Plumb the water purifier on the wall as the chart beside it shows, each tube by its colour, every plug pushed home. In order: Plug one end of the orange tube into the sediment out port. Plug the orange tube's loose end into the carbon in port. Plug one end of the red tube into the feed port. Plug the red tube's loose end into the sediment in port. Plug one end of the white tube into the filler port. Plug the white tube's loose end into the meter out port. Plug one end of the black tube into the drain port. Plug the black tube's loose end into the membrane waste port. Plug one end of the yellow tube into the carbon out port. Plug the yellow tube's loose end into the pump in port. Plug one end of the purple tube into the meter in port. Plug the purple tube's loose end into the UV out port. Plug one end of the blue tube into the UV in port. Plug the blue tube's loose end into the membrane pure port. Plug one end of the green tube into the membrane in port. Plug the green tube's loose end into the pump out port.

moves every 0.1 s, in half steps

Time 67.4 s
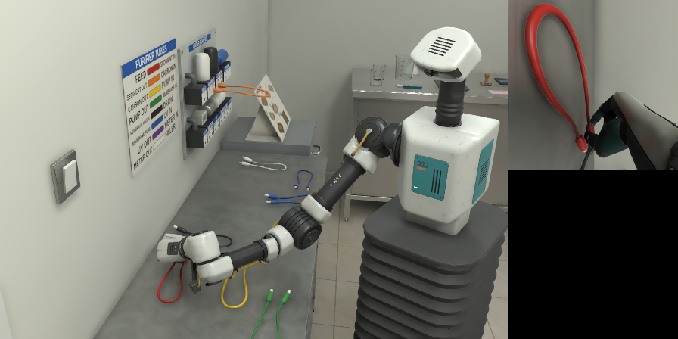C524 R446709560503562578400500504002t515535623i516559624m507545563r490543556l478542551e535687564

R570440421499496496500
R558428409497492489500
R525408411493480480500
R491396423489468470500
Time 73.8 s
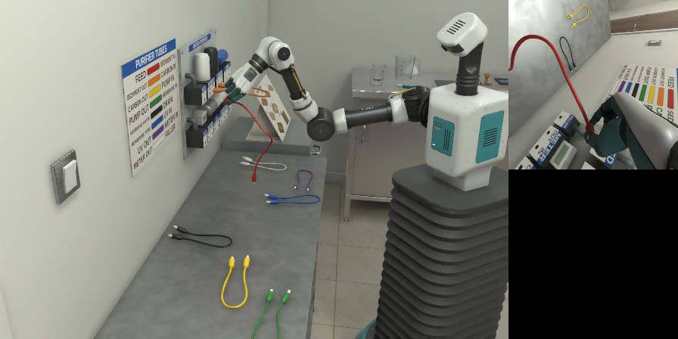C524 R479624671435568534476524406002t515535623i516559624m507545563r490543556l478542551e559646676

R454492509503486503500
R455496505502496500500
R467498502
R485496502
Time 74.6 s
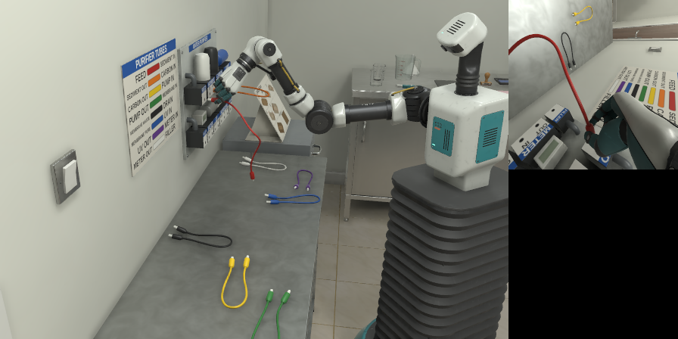C524 R469624673432567531482526405002t515535623i516559624m507545563r490543556l478542551e557639674

hold
hold
hold
hold
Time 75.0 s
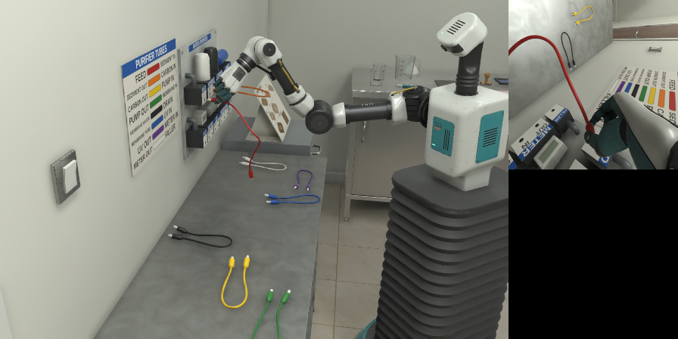C524 R469624673432567531482526405002t515535623i516559624m507545563r490543556l478542551e557639674

hold
hold
hold
hold
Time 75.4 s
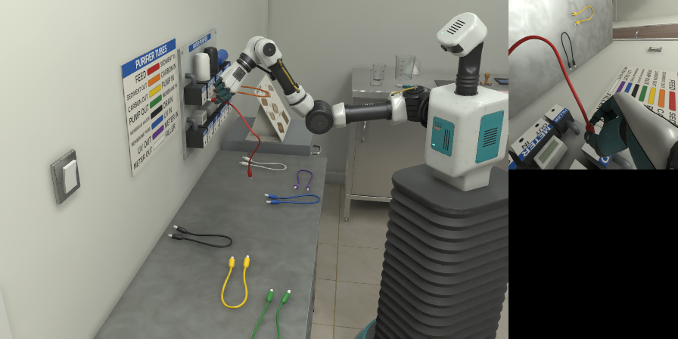C524 R469624673432567531482526405002t515535623i516559624m507545563r490543556l478542551e557639674

hold
Rt504531485i507466480
hold
hold
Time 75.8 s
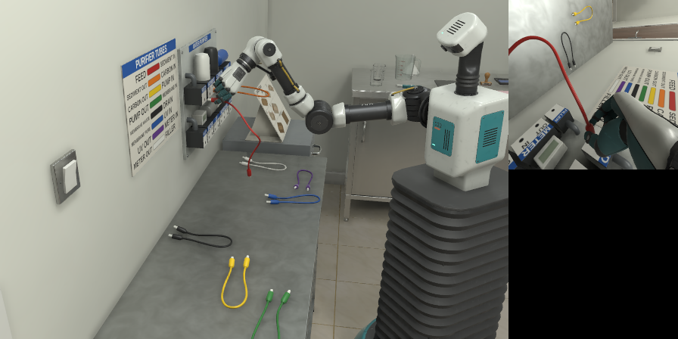C524 R469624673432567531482526405002t515535623i516558624m507545563r490543556l478542551e557639674

hold
hold
hold
hold
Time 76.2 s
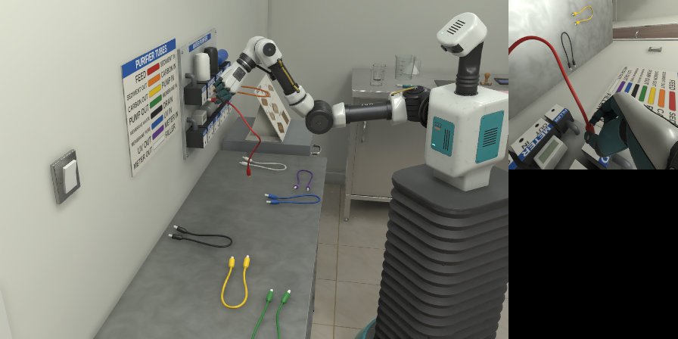C524 R469624673432567531482526405002t515535623i516558624m507545563r490543556l478542551e557639674

hold
hold
hold
hold
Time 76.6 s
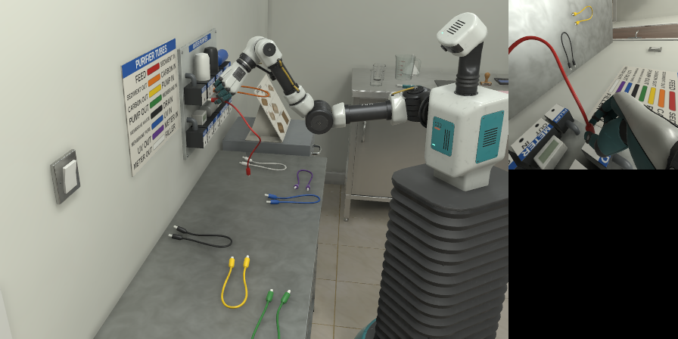C524 R469624673432567531482526405002t515535623i516558624m507545563r490543556l478542551e557639674

hold
hold
hold
hold
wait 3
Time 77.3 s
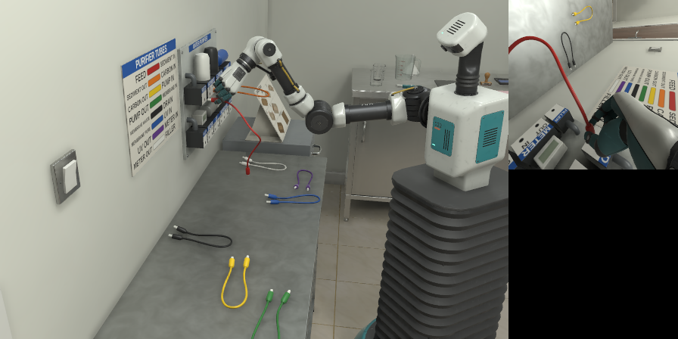C524 R469624673432567531482526405002t515534623i516558624m507545563r490543556l478542551e557639674

hold
hold
hold
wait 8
Rt505532485
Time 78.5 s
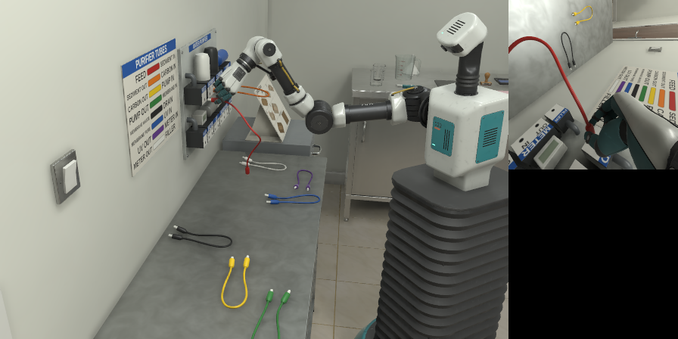C524 R469624673432567531482526405002t515534623i516558624m507545563r490543556l478542551e557639674

hold
hold
hold
hold
hold
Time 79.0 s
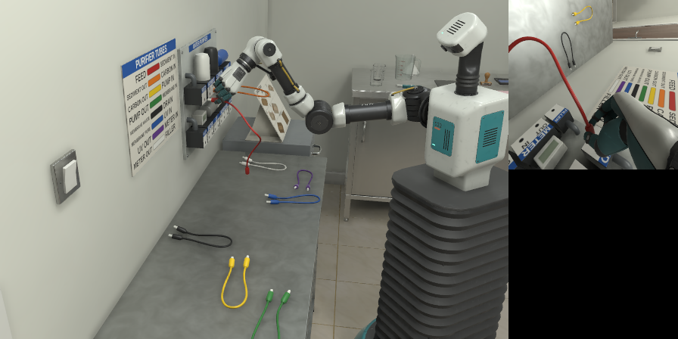C524 R469624673432567531482526405002t516534623i516558624m507545563r490543556l478542551e557639674

hold
R498494500
R492494498
R490494498
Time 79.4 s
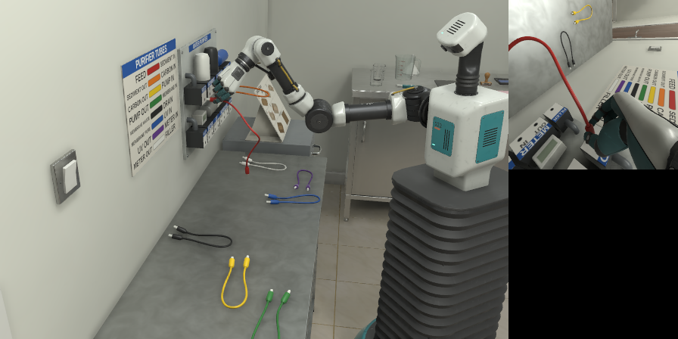C524 R468624673432567531482526405002t516534623i516558624m507545563r490543556l478542551e557638673

R492496498
R494496500
R496496501
R496496501500498500500
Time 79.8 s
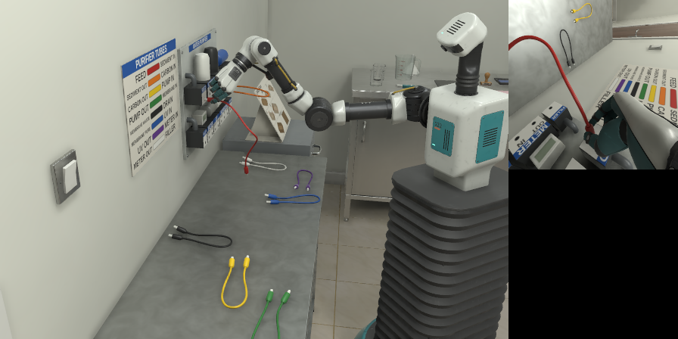C524 R466624673433567531482526405002t516534623i516558624m507545563r490543556l478542551e557636672

R498496501500498498500
R498494501500498498500
R495494503500498498500
hold
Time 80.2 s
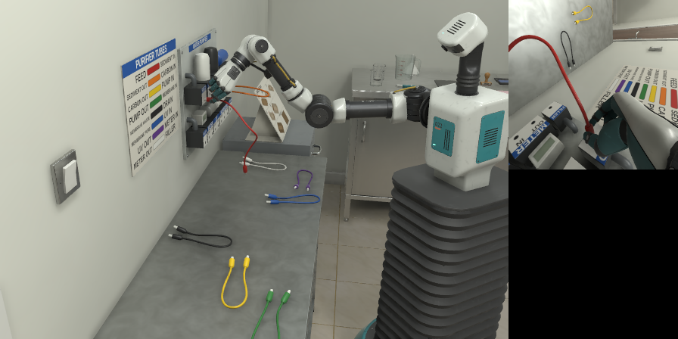C524 R465624673433568530484526405002t517534623i517558624m507545563r490543556l478542551e556633672

hold
R500498500500500500500
R502496500
hold
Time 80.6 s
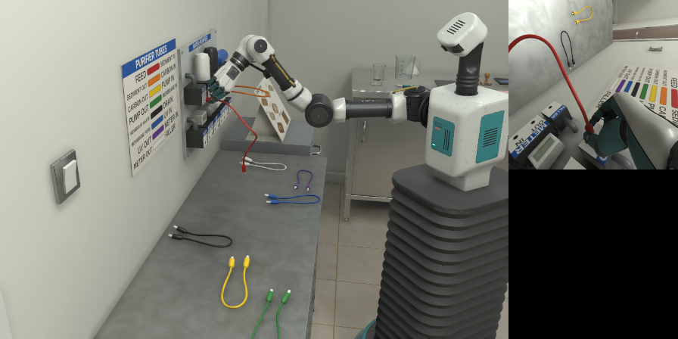C524 R464624673433568530484526405002t517534623i516558624m507545563r490543556l478542551e556633671

hold
R500496502
R495496503
R491496504
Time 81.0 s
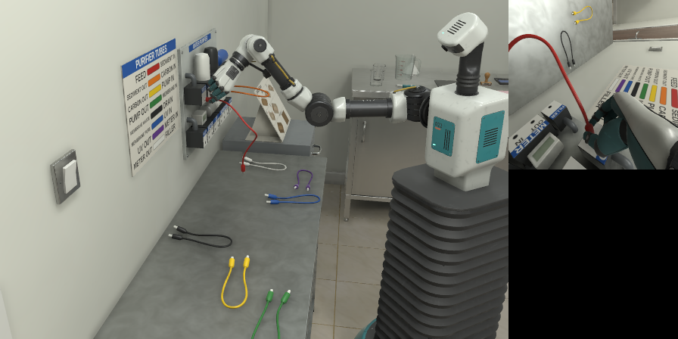C524 R464624674433568529485526405002t517534623i517558624m507545563r490543556l478542551e556632671

R489498503
R488498505
R486498507
R486500507
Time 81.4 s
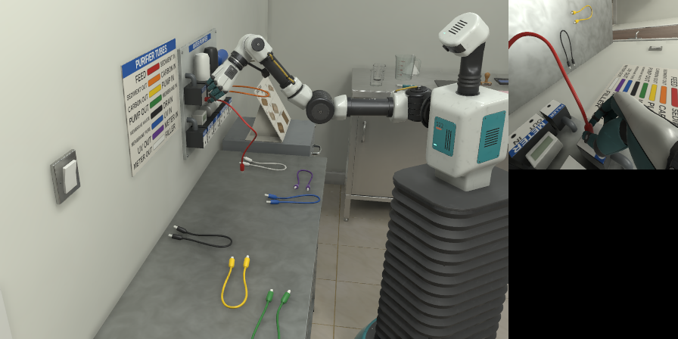C524 R462623674433568529485526405003t519533623i517557623m507545563r490543556l478542551e556629671

R488500507
R492498506
Rt500533484i506468481
R499498504
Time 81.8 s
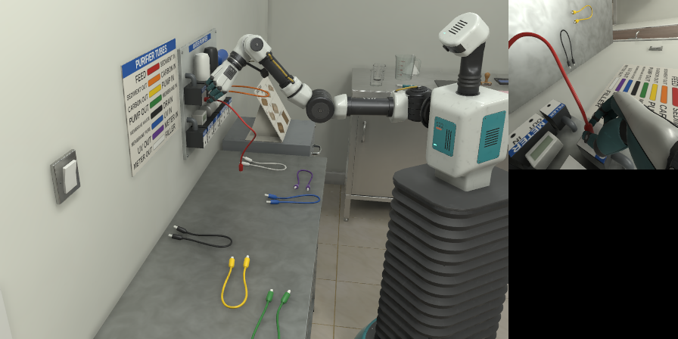C524 R462624674433569529485526405003t519533623i517557623m507545563r490543556l478542551e556629670

R504498501
R508498500
R510496501
R510496501
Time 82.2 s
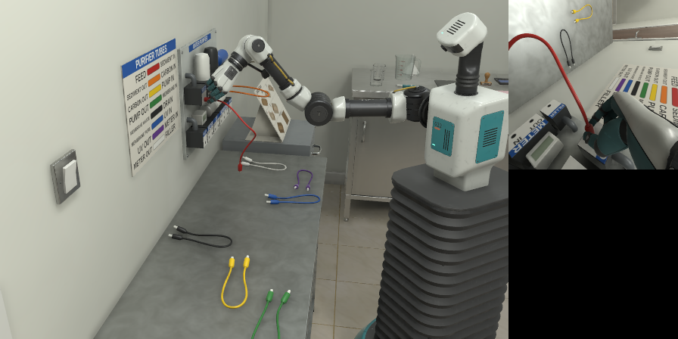C524 R463624674433568529485526405003t517533623i516557623m507545563r490543556l478542551e556631671

hold
hold
hold
hold
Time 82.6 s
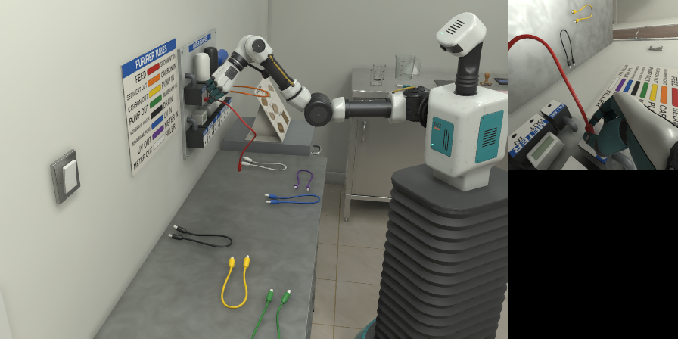C524 R463624674433568529484526405003t516533623i516557623m507545563r490543556l478542551e556632671

hold
R504494499t502526490i505475487
R500494500t500509498i501491497
Rt500499500i500501500
